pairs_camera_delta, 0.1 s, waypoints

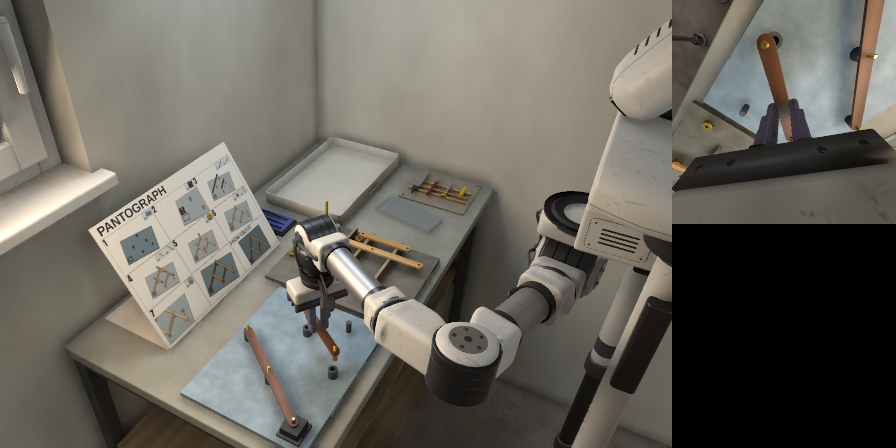R -36 202 1155, -1 81 59, -89 26 -37, 17. Camera 928, 1 -81 -59

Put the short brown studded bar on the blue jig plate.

position x=-2 y=+13 z=+3 rotation rx=-0.1 ry=+0.3 rz=+0.3 grip=-9
